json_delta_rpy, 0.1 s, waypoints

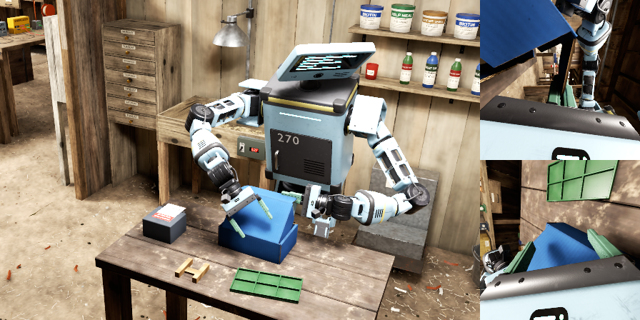R 591 20 127, 7 69 -72, 45 -67 -59, 102. L 413 55 168, 9 -100 3, -24 1 97, 3. Base. Camera 1999 573 1032, -84 -37 -40, -42 91 4

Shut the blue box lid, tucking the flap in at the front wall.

{"right": {"position": {"x": -6.8, "y": 10.1, "z": -8.0}, "rotation": {"roll": -1.5, "pitch": 0.6, "yaw": 0.6}}, "left": {"position": {"x": 6.6, "y": -2.4, "z": -15.0}, "rotation": {"roll": -0.5, "pitch": -17.4, "yaw": 0.6}, "grip": 0.00}, "base": {"forward": 0.8, "left": 0.1, "turn_left": 0.0}}
